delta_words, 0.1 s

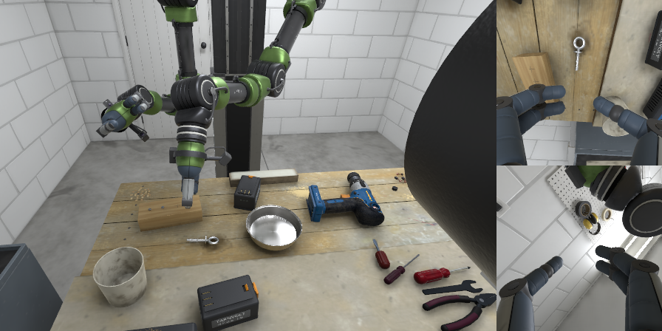R -250 218 523, 49 -37 -79, 64 -45 62, 45, tips 0 -31 146, 12 30 147, -12 30 147. L -126 401 470, -13 99 -2, 12 0 -99, 34, tips 0 26 129, 12 -25 130, -12 -25 130. Camera 539, 2 54 84, 100 -3 0

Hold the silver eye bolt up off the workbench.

R down 25 open 1t500500500i500501500m500501500 L down 25t500500500i500500500m500500500
